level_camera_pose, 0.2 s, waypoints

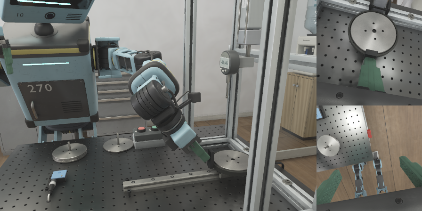R -488 94 675, 0 100 0, -98 0 -21, 110. L 112 304 551, 63 77 14, 21 0 -98, 0. Camera 1225, -1 29 96, 100 2 0
R378523419500600500402500479110 L528576388563577514521500402000

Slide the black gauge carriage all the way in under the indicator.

L530576388565575514521500402000
